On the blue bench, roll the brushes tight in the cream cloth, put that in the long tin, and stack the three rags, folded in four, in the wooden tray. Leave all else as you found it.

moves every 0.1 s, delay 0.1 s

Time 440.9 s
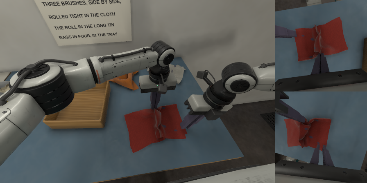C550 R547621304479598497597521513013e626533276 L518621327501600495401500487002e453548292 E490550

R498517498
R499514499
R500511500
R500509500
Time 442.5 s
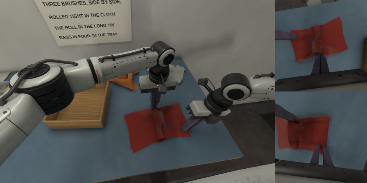C550 R553630305479598497597521513013e628537273 L518621327501600495401500487002e453549292 E490550

R513502504
R509502503
hold
hold
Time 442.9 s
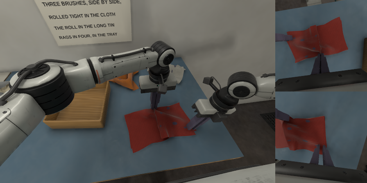C550 R558630307479598497597521513013e630537269 L518621327501600495401500487002e453548292 E490550

hold
hold
R504502508500495500500
R507502517500489500500
R508502521500486500500
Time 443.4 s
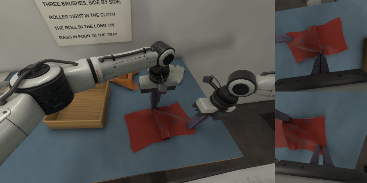C550 R559630309479598496596521518013e630537270 L518621327501600495401500487002e453549292 E490550

R507502521500486499500
R505502521500486499500
R504502519500487500500
R503502512500492500500
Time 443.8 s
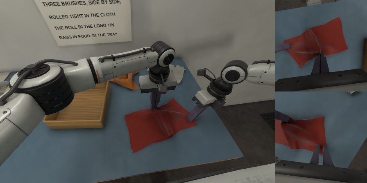C550 R561630318481598492590521538013e626537276 L518621327501600495401500487002e453548292 E490550

hold
R501502501
hold
R501501500
R501496499
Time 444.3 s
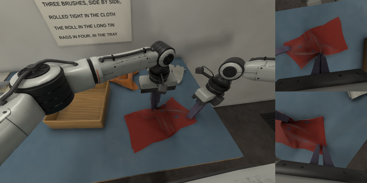C550 R562630320481598491588521542013e625536278 L518621327501600495401500487002e453548292 E490550

R501490499
R500488498
R499489497500500500505
R496490492501500500500
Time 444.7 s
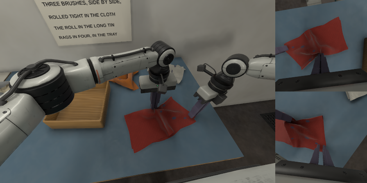C550 R562626319481598491588521542013e626536276 L518621327501600495401500487002e453548292 E490550

R492491488503500499510e504496493
R487493482505500499500e502496494
R481494478506500498505
R478495478506500498500
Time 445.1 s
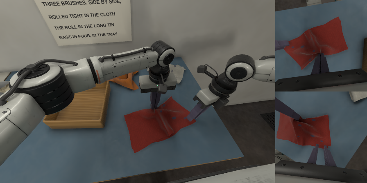C550 R556622312484599498589516543028e627534273 L518621327500600495401500487002e453548292 E490550

R477497480506501498504
R476500483505501498500
R476501485504500498505
R474502487504500497500
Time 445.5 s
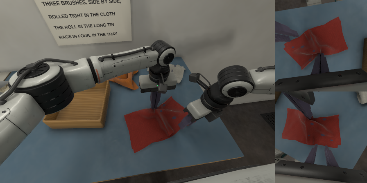C550 R547621305487599506590509543037e625533277 L518621327500600495401500487002e453548292 E490550

R473503488505501497505
R471505489504501497500
R472506491504501497500
R482504494
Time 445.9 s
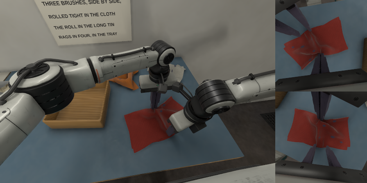C550 R533623299493599514590500543042e609533296 L518621327500600495401500487002e453548292 E490550

R494501498
R500500500
hold
hold
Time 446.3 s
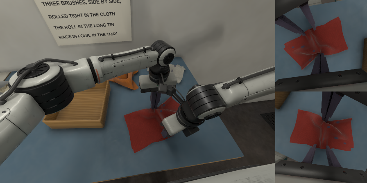C550 R531624299493599514590500543042e607534298 L518621327501600495401500487002e453548292 E490550

R500505500
R500509500
R500511501e495502503
R500511502e495501503
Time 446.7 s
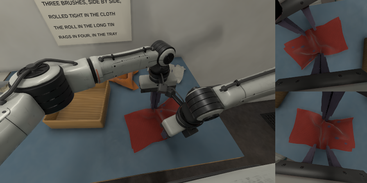C550 R531626299493599514590500543042e607535298 L518621327501600495401500487002e453548292 E490550

R500511501e497505502
R500510500e499506502
Re499503501
R501502500
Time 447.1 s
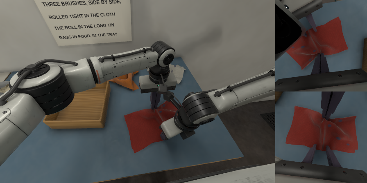C550 R531631299493599514590500543042e606537299 L518621327501600495401500487002e453548292 E490550

hold
hold
R501502500500500499496
hold
R501502500500500500496
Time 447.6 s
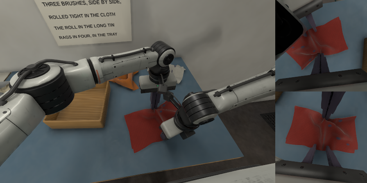C550 R531631299494599514590500543042e605537299 L518621327501600495401500487002e453548292 E490550

hold
R501502500500500500497
hold
hold
hold
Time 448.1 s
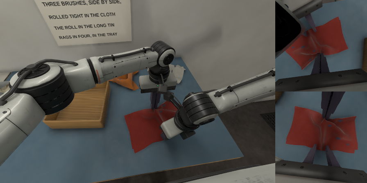C550 R531631299493599515590500543038e606537299 L518621327501600495401500487002e453548292 E490550

hold
hold
R501502500500500500496
hold
R501502500499500499497
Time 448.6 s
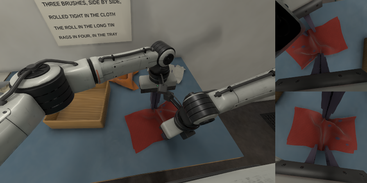C550 R531631299493599515590500543032e606537299 L518621327501600495401500487002e453548292 E490550

hold
R500502500500500500500
hold
R501502500500500500496
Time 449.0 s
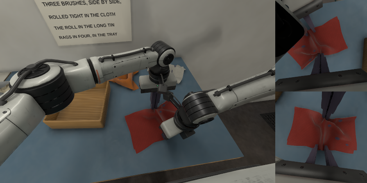C550 R531631299493599514590500543029e605537299 L518621327501600495401500487002e453548292 E490550

hold
R501502500500500500497
hold
hold
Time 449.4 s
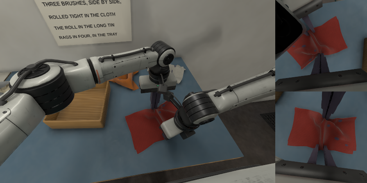C550 R531631299493599515590500543022e606537299 L518621327501600495401500487002e453548292 E490550

hold
R501502500500500499496
hold
R501502500499500500497
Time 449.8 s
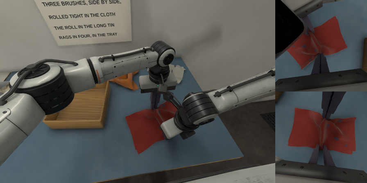C550 R531631299493599515590500543018e605537299 L518621327501600495401500487002e453548292 E490550

hold
hold
hold
R501502500500501500496
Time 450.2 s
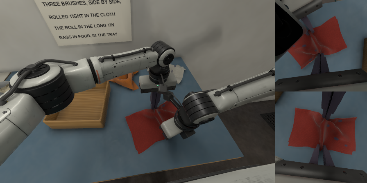C550 R531631299493599514590500543015e606537299 L518621327501600495401500487002e453548292 E490550

hold
R501502500500500499497
hold
hold
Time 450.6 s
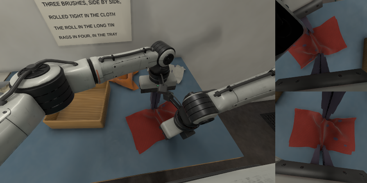C550 R531631299493599514590500543011e605537299 L518621327501600495401500487002e453548292 E490550

hold
R501502500500500500497
hold
hold
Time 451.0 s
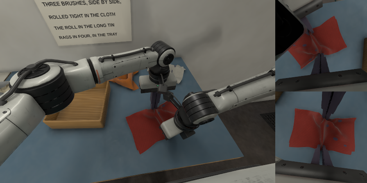C550 R531631299493599515590500543009e605537299 L518621327501600495401500487002e453548292 E490550

hold
R500494499498502499497 L501499501499494499500
R500485498497503499505 L501498502497487499500
R498480498497503499505 L500495502497486499500
R499478498498503499500 L500493501498488499500
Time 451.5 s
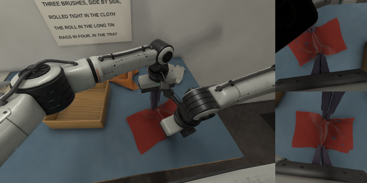C550 R531627299494599512591500541005e605535299 L518620327502600492403500475002e454549292 E490550

R498477498498502499500 L500491502498490500500e500493500
R498476499499501499505 L500490502499493500500
R499475499 L499486502500496500500
R499474500500499500505 L498480502500497500500
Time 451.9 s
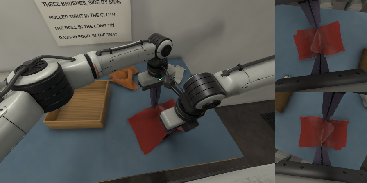C550 R530616298496599510592500538003e605530299 L518616328504599491407500462002e454547292 E490550

R498472501 L496474502
R498471501499499500500 L495470502499499500500
R498472501499498500500e500482495 L494469502
R497474501500497500500e499483496 L494470502500498500500
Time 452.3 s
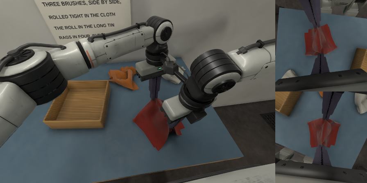C550 R530603298496599509592500540003e607524297 L517604329504599490408500460002e452541293 E490550

R496475502500497500500 L493473502500497500500
R496476503500496499500 L490475502500496500500
R495477505500493499500 L487477502500493501500e488485500
R494478506500492500500 L485478502500491500500
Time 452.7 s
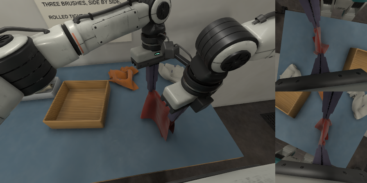C550 R528592299495599509589500545003e606517295 L513592330505599491411500455002e449535294 E490550

R493478507500490500500 L483478502500490500500
R492479509500488500500 L481479501500489500500
R490480510500487500500 L478480500500487500500
R489480511500486500500 L476480500499486500500
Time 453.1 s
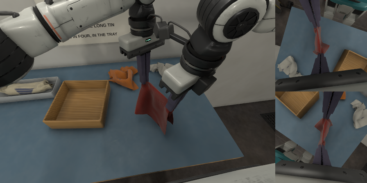C550 R525582303494599508580500559003e604514295 L505582331507599492420501441002e441530294 E490550

R489481512500485500500 L475481500499485501500
R490484512500485500500 L476483501499485500500
R494490507500491500500 L485490500500491500500
R498497502 L495497500
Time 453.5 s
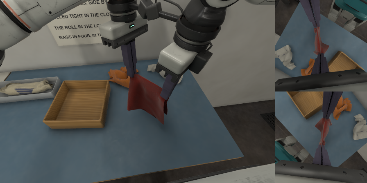C550 R520574308492599506566500575003e601512297 L494574331509599493434500425002e431527293 E490550

hold
hold
hold
hold
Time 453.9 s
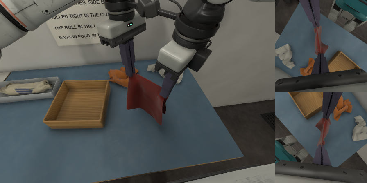C550 R520574308492599507565500576003e600512297 L494574331508599493435500424002e430526293 E490550

R500500500
hold
hold
hold
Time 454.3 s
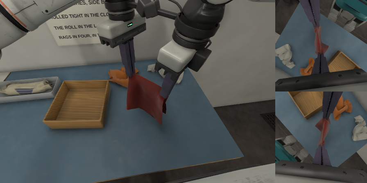C550 R520574308492599507565500576003e600512297 L494574331508599493435500424002e430526293 E490550

hold
hold
hold
hold
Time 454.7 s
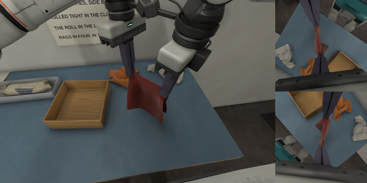C550 R520574308492599507565500576003e600512297 L494574331508599493435500424002e430526293 E490550

hold
hold
hold
hold
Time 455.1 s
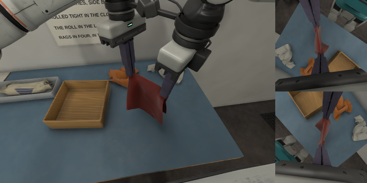C550 R520574308492599507565500576003e600512297 L494574331508599493435500424002e430526293 E490550

hold
hold
hold
hold
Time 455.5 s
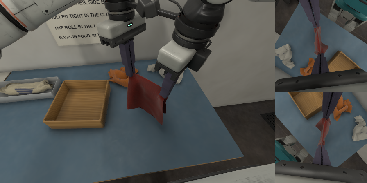C550 R520574308492599507565500576003e600512297 L494574331508599493435500424002e430526293 E490550

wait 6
R486498508502494499500e485494507 L482498503501494499500
R472496515503489498500e470489513 L465496505502489498500
R465495518503488498500 L457496506503488497500
R466496518504489498500 L458496506503488498500e461499487
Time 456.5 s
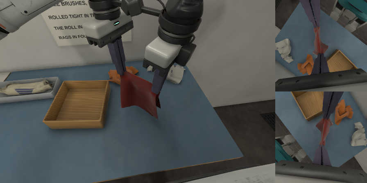C550 R512573313494599508557497582003e594509300 L484573332511599497443504418002e422527291 E490550

R468497519504489499500 L461496507503489499500
R467497519504489499500 L462497507503489499500
R467498519504489499500 L462498508503489499500
R467498519504489499500 L462499509503490499500
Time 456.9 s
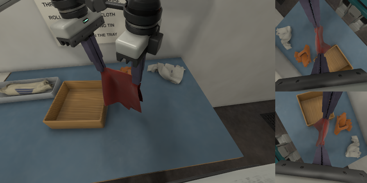C550 R497572321495599512542491590003e578508306 L467572336513599504458509410002e406528285 E490550

R468499520504490499500 L463499509503491499500
R467500521504491499500 L463499509503490499500
R465500522504490500500 L462500510503490500500
R464500523504490500500e465502500 L461501511503490500500e481500485
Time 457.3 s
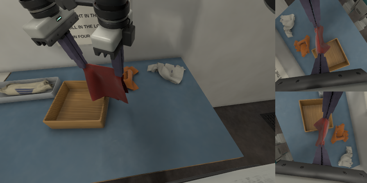C550 R483572330495599516528486595003e563509309 L450571340514598511473514405002e395529279 E490550

R461501525504490500500e461503498 L459502512504490500500e482500484
R459502526505489500500e459506496 L457502513504490500500e483502485
R459503526505489500500e459508494 L457503514504490500500
R460503526505490500500 L460503514504490500500
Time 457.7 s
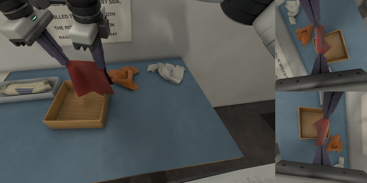C550 R465572341492598520512481597003e545511308 L431572346512598518488520403002e388530273 E490550

R465504525505492500500 L464504514504491500500
R470505523505493501500 L469505513504493500500
R478506520505495501500 L478506512504494500500
R486508516504497501500 L486508510504496500500
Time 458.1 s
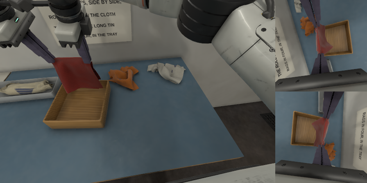C550 R451574351490596525500475597003e527516304 L416574352510596525500525403002e383531268 E490550

R493515512504498500500 L493515509503498501500
R497522509503499500500 L498522507503500500500
R500529507502500500500 L500529506503500500500
R501531504502500501500 L500531504
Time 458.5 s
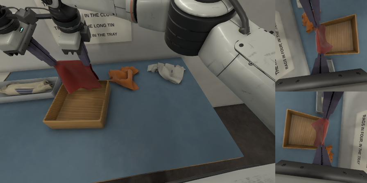C550 R448582356489595529498471596003e522521303 L414582355510595530502530405002e382535267 E490550

R501528498503500500500e508506505 L501528498502500500500
R501523493503500500500e507504505 L501523492503500500500
R500518488502500500500e508503504 L500519487
R500517485502500500500 L500517485502500500500
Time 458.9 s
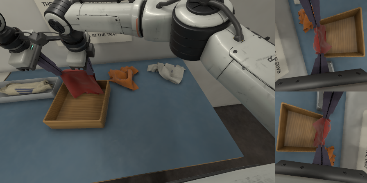C550 R448594354489594533498467594003e525525305 L414594354509594533502533406002e379541264 E490550

R501516486502500500500 L500516486502500500500
R501515487501500500500 L500515487502500500500
R501515488501500500500 L501515488e493502488
R500515488502500500500 L500515488502500500500
